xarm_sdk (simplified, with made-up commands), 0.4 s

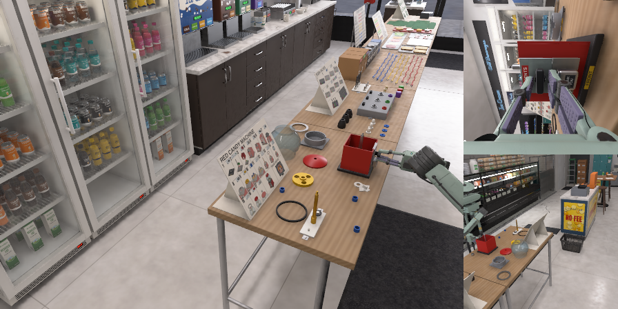R 687 -445 106, 100 0 0, 0 0 -100, 27. Base. Camera 600 1103 998, 43 -73 -53, -87 -50 -3
arm.set_servo_cartesian([686.9, -445.4, 106.0, -90.2, -0.2, -89.9])
arm.set_gripper_position(193)
base.move(0.0, 0.0, 0.0)

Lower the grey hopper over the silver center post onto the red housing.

arm.set_servo_cartesian([679.0, -445.9, 106.3, -90.2, -0.2, -89.9])
base.move(0.1, -0.1, 0.0)
